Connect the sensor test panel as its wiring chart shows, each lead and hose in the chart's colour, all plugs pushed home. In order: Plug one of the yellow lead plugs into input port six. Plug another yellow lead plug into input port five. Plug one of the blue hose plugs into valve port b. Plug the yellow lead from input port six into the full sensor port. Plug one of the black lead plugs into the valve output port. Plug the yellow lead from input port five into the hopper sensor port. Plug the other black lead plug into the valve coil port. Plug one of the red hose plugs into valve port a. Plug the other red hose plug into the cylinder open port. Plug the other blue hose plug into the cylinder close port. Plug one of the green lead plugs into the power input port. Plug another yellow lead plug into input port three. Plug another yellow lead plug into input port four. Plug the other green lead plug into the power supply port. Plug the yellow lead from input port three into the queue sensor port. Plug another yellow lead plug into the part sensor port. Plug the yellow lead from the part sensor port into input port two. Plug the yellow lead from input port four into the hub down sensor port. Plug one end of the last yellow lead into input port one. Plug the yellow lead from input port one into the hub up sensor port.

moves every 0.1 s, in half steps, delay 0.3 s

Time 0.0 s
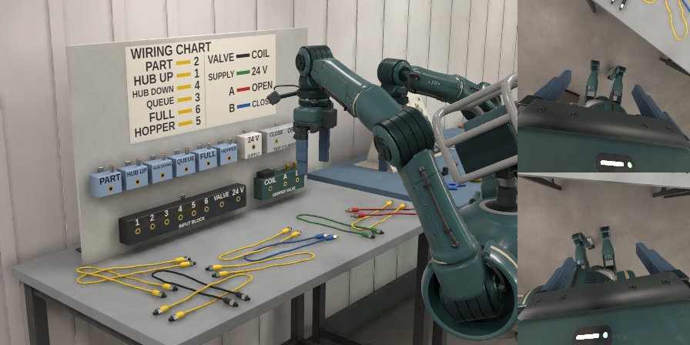C514 R579595656500600499543501590110e640565692 L529583605499600500543500590110e562554543

hold
R500498500 L500498500
R500490500e500490500 L500490500e500490500
R500480500e500478500 L500480500e500478500
R500470500e500468500 L500470500e500466500
R500462500e500462500 L500462500e500462500
R500452500e498456498 L500452500e500458502
R500446500e498456498 L500446500e500458504
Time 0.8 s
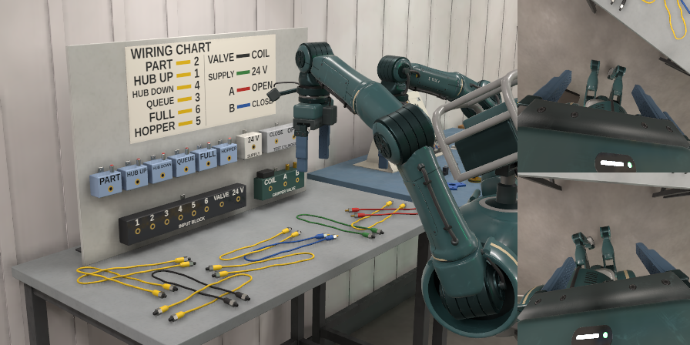C514 R579592656500600499543501590110e640561691 L529580605499600500543500590110e562550543

R500448500e498456498 L500450500e500458504
R500456500e500458500 L500456500e500458502
R500458500e500458500 L500458500e500458500
R500462500e500458500 L500460500e500458498
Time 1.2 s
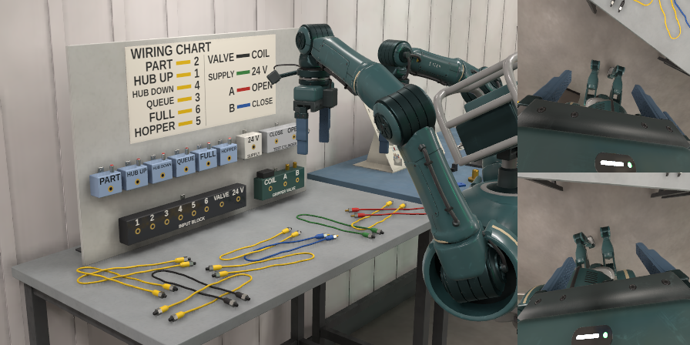C514 R579582656500600499543501590110e640551691 L529570605499600500543500590110e562541544

R500460500e500458500 L500458500e500458500
R500460500e500458500 L500460500e500458498
R500456500e500458500 L500458500e500458500
R500458500e500458500 L500458500e500458498
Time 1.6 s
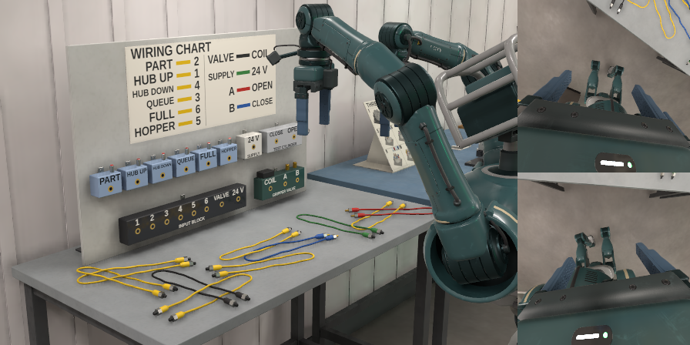C514 R579573656500600500543501590110e640542691 L529561605499600500543500590110e562532544

R500458500e500458500 L500458500e500458500
R500460500e500458500 L500460500e500458498
R500460500e500458500 L500460500e500458500
R500458500e500458500 L500458500e500458500
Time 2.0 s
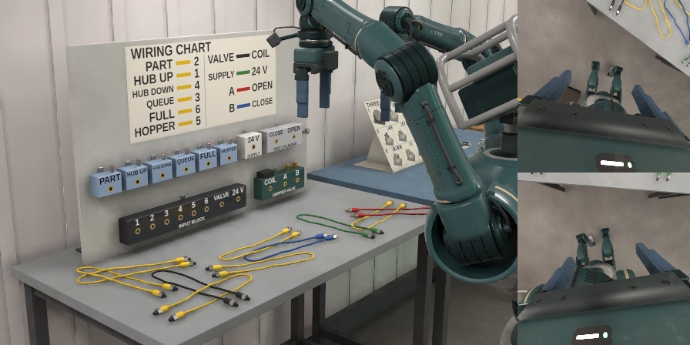C514 R579564656500600499543501590110e640534691 L529552605499600500543500590110e562524544

R500458500e500458500 L500456500e500458500
R500458500e500458500 L500458500e500458500
R500458500e500458500 L500458500e500458500
R500458500e500458500 L500458500e500458500
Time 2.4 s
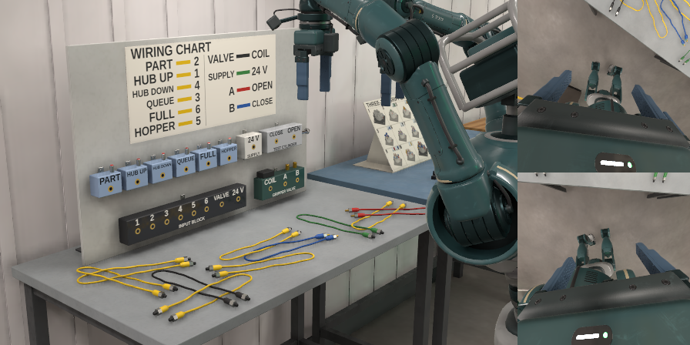C514 R579555656500600499543501590110e640525691 L529543605499600500543500590110e562515544

R500458500e500458500 L500458500e500458500
R500460500e500458500 L500460500e500458500
R500462500e500460502 L500462500e500458498
R500468500e502460504 L500468500e500458496
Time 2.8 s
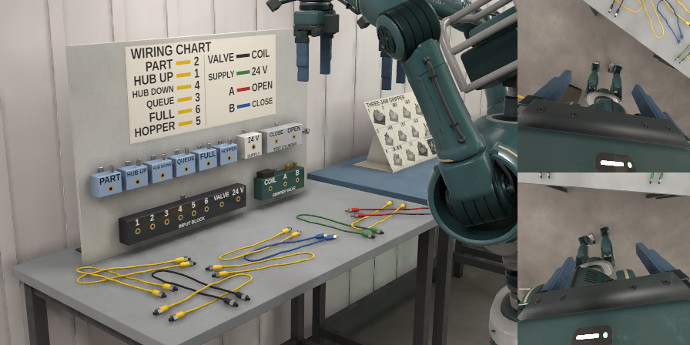C514 R579546656500600499543501590110e640516691 L529534605499600500543500590110e562506544

R500476500e502466504 L500476500e501464494
R500486500e502480502 L500486500e500480496
R500496500
hold
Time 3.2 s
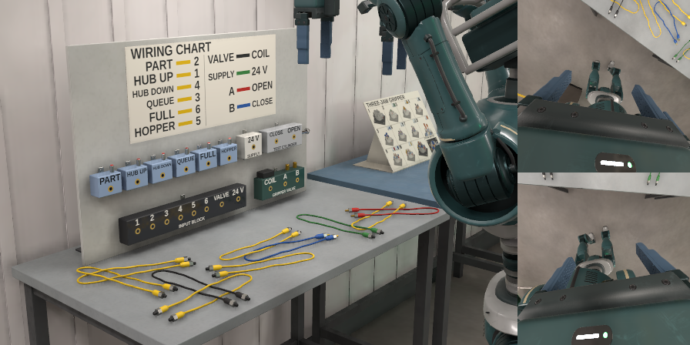C514 R579539656500600499543501590110e640508692 L529527605499600500543500590110e562497543

hold
L500500500
hold
R494516499500506502494 L499514490500500498493
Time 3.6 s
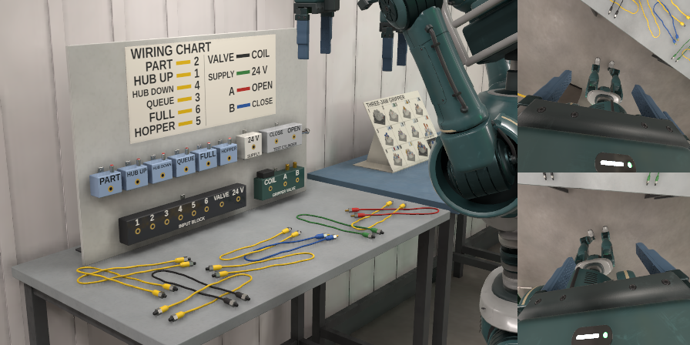C514 R579538656500600499543501590110e640507692 L529526605499600500543500590110e562497543

R484546498502518502500 L501538472498500496500e475512455
R474576497503530504487e486514514 L502564450497500494487e451528424
R469596492505538505500e473524523 L502584434497500494500e437548406
R463612492505544507489 L501598424497500492486e445552403
R461624493505548507500 L504606420495500489500e451560405
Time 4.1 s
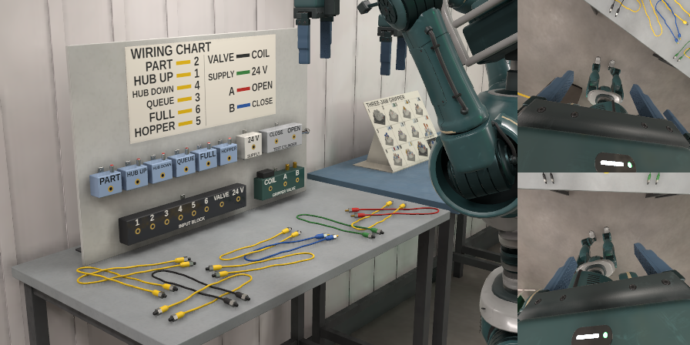C514 R577544656499600500551500586100e639508693 L529531601501600499543500590098e557499534

R460628495507550507488 L506606418495500489485e462562411
R460632495507550507500 L504608416495500489500
R459630493507550507488 L502608418495500491485
R459630493507552505500 L504608418495500491500
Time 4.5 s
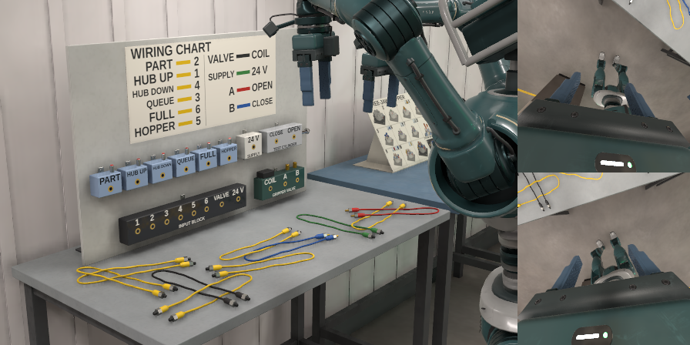C514 R569568655496600506576500565080e630511694 L529552585508600496543500590076e546512514

R460628495509552505488e403522468 L506608418495500489485e487582426
R461630493509550505500e396548477 L504608418495500489500e492588431
R459632493510550503488e391570483 L503604422495500489487e500588436
R459632493510550503500e393588485 L505596428495500491500e505588442
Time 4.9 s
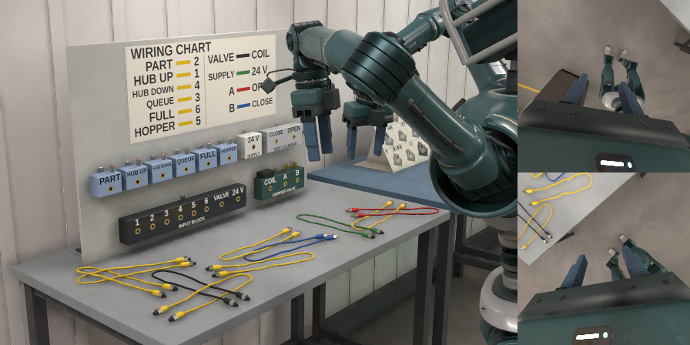C514 R561596653496599513595499532059e613513689 L530575568514599493543500590052e542527498

R463624492508548501490e405596485 L504582436495500493493e509580455
R467614492508546501500e423600487 L502568448497500494500e512564463
R470600494508540501494e440590483 L502546464497500496500e511544475
R474584495506534501500e455584487 L500520484
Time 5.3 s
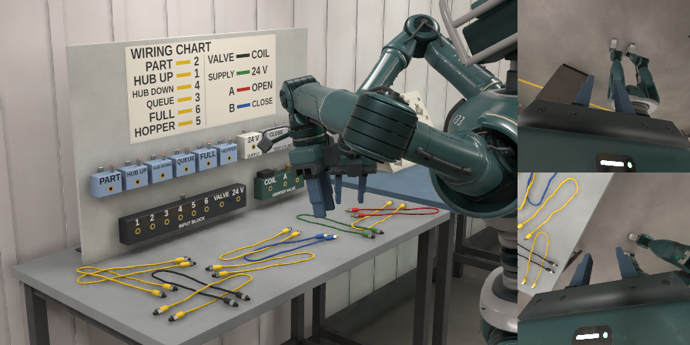C514 R552623652501598521600499496038e591530685 L531597552521597490543500590030e543545485

R480560496504524500500e472566495 L500504496
R492528499e490534501
hold
hold
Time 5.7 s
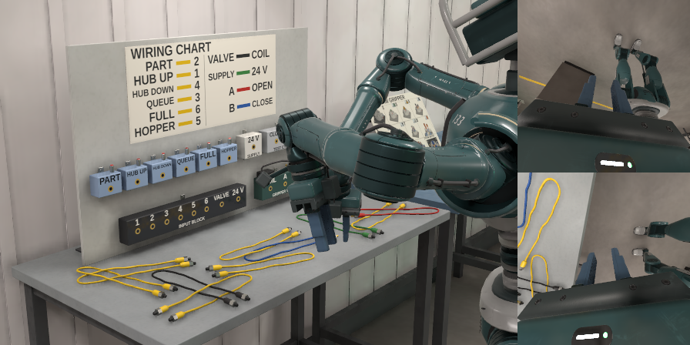C514 R546643651509597524595499469028e581548683 L531605546524597489543500590028e545551482

hold
hold
hold
B505498497
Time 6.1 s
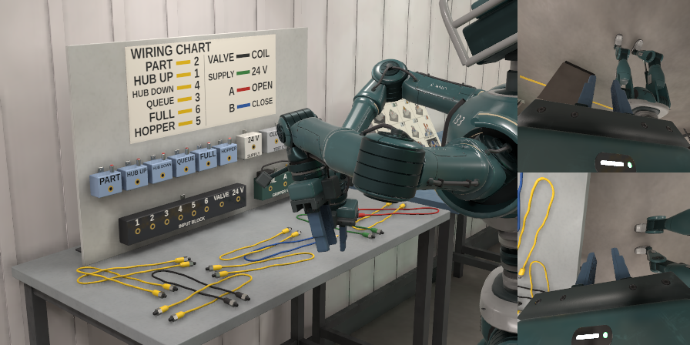C514 R546645651509597524594500467028e581549683 L531605546523597488543500590028e545551482

B514494493
B525489487
B534485482
B542482478
B549479475
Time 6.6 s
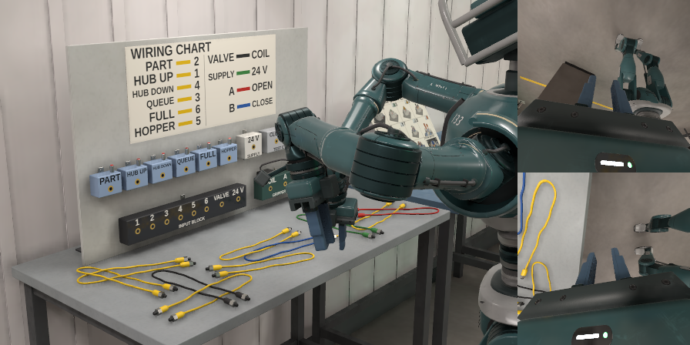C514 R544644654509597524594500466028e579549688 L528604550523597489544500590028e539551488

B555475471
B560473468
B562472467
B563472467
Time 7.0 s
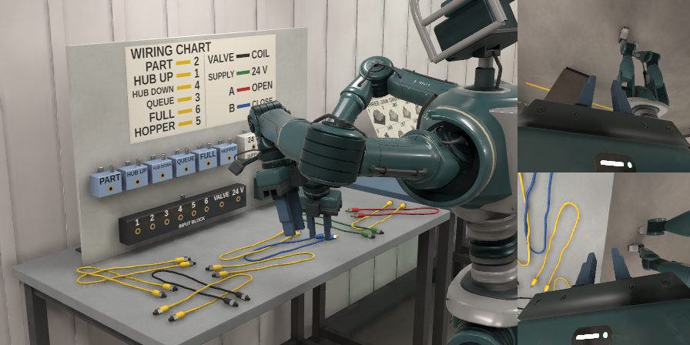C514 R536645676510597524591500459028e573549709 L513605572522597487550500586028e518551512

B563472467
B560473468
B556475470
B551477473
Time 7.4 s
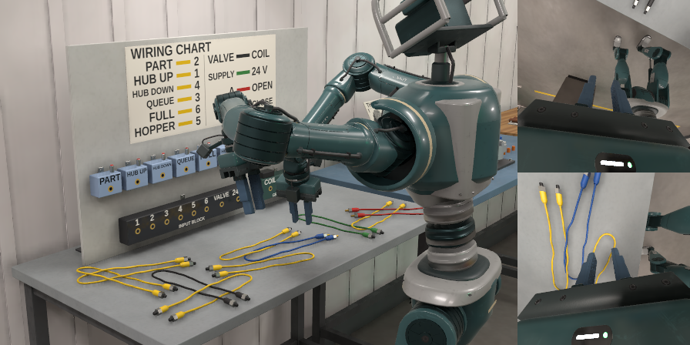C514 R527645707513597522587500451028e567549736 L494605606521597485558500581028e493551546

R500498498 B544480477
B536484481
B526489486
B517493491
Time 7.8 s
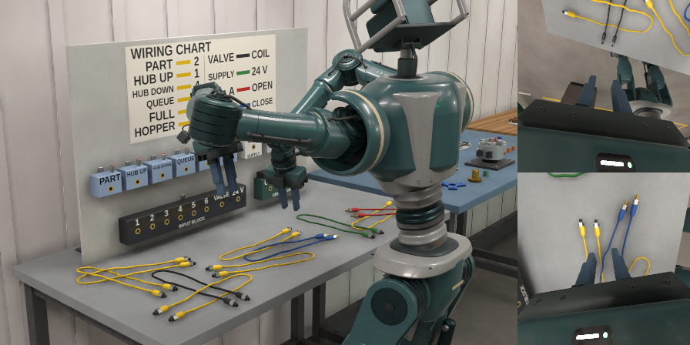C514 R522645735515597521582500443028e564549760 L480605638520596483565500576028e475551576

hold
hold
hold
R498530496 B501500500
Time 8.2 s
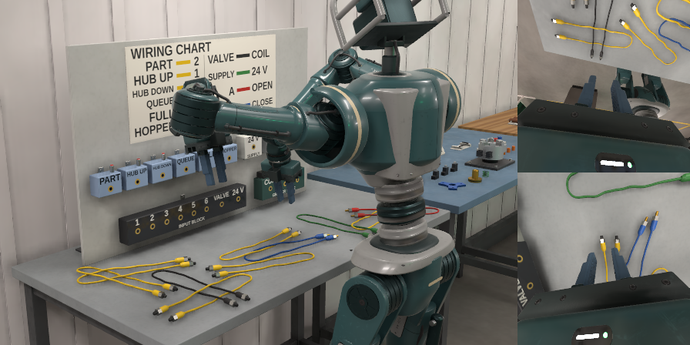C514 R520645748516597520580500440028e563549768 L475605652519596482568500573028e469551587

R495564495e482552498
R495574495500498500500e486570502
R497562494
R498536496
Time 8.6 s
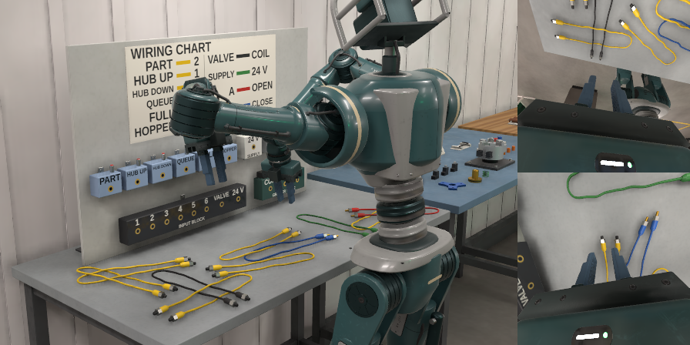C514 R520649747516597521580500440028e561554767 L475605651519597482568500573028e469551586

R498514498
hold
hold
hold
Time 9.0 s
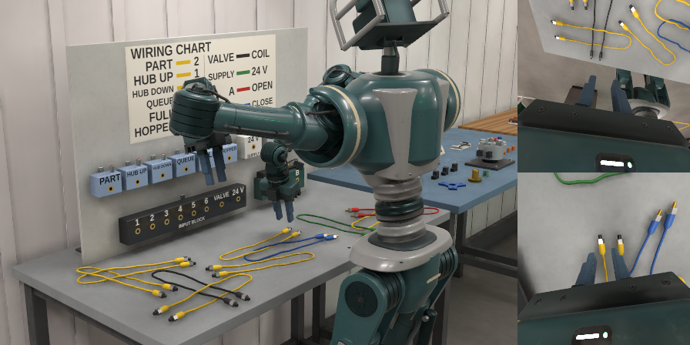C514 R519660746515597521581500441028e560562767 L475605652519597482568500573028e469551586

hold
R503518510500506500497e511524511
R506538519500510500500e512544516
R506544515500510500500e507544507
R502538504
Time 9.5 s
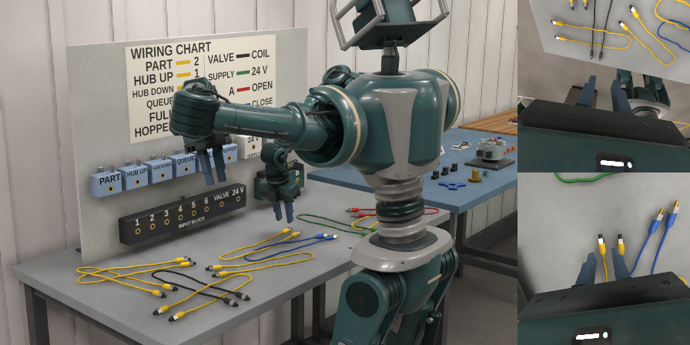C514 R519660746515597521581500441028e560563768 L475605652519597482568500573028e469551586

R498530500
R500526498
R500516500
R500512500
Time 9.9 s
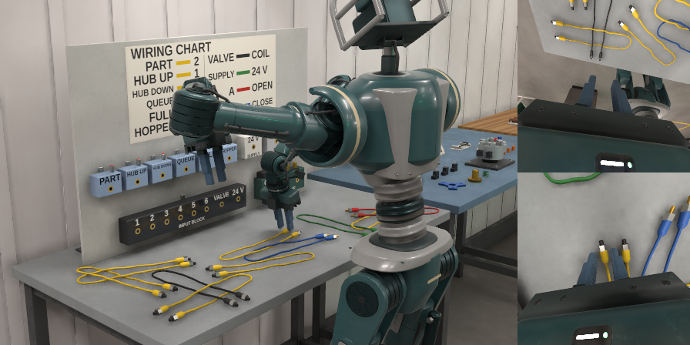C514 R520668749517597520577500436025e561571769 L475605652519597482568500573028e469551586

hold
hold
R498506496
R497500494
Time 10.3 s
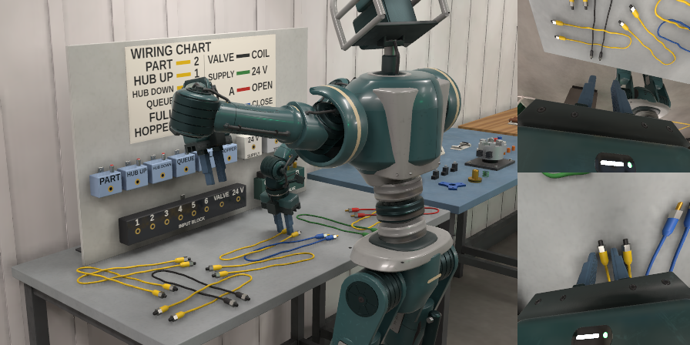C514 R520670749517596520577500436026e560572768 L475605651519597482568500573028e469551586

hold
R497502496
hold
R498502500498500502475
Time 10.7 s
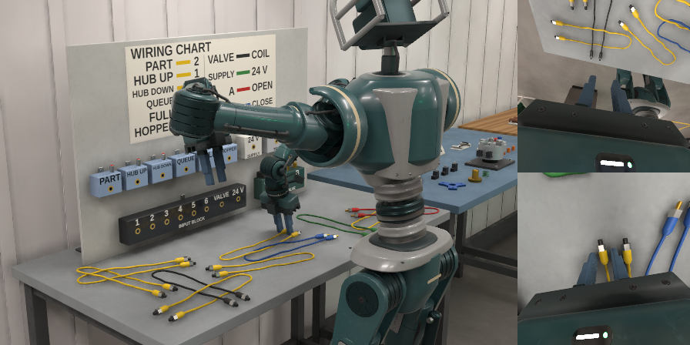C514 R519670748517596520577500437025e560572768 L475605652519597482568500573028e469551586

hold
R498502500500500500500
hold
hold
